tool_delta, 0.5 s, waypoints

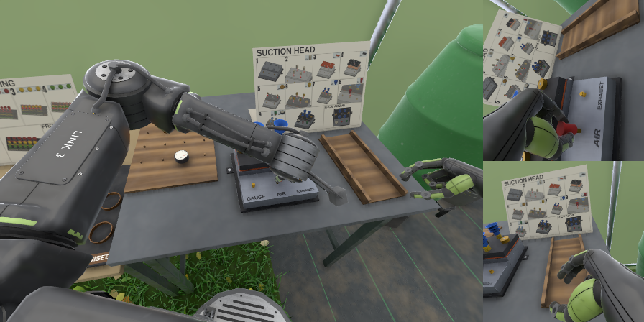R 419 407 275, -71 70 9, 10 -2 99, 37, tips 15 21 124, 23 73 125, 7 73 125, -10 40 66, -21 39 59. L 104 427 322, -26 95 18, -59 -1 -81, 4, tips 15 -33 124, 16 -61 125, 7 -45 63, -10 -42 56, -22 -41 51. Base. Head 10 49. Camera 511, 0 75 66, 100 0 0

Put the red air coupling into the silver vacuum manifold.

R500500500500500500501t500500500m500500500r500500500l499500499 L498501504500500500496t502488496i502511496m500500500r500500500l501501501 B500500500
